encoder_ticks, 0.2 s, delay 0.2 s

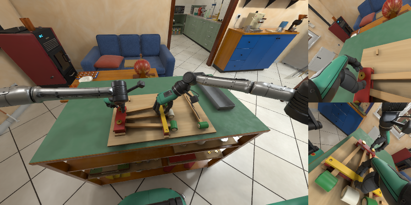R joints 93 51 -99 94 122 -52 -63, 491 -114 55, 0 5 -100, -1 100 5, 18, tips 15 30 124, 24 63 125, 6 63 125, -10 43 56, -22 42 51. L joints 101 33 -107 107 50 -88 113, 532 106 73, 5 1 -100, -84 -55 -4, 36, tips 15 -21 124, 24 -72 125, 6 -72 125, -10 -40 66, -22 -39 59. Torso joints 230. Base. Head -8 37. Camera 146 -12 484, 70 -11 -71, -14 -99 2
3102,2623,916,3114,3432,1452,1333,18,15,30,124,24,63,125,6,63,125,-10,43,56,-22,42,51,3192,2421,835,3261,2614,1047,3337,36,15,-21,124,24,-72,125,6,-72,125,-10,-40,66,-22,-39,59,230,0,0,2048,1956,2469

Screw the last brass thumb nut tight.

3098,2623,916,3111,3434,1453,1328,3,15,38,122,23,58,124,6,60,124,-10,44,56,-21,41,51,3184,2200,823,2921,2918,819,3755,36,15,-22,124,24,-72,125,6,-72,125,-10,-40,66,-22,-39,59,231,0,0,2048,1955,2469
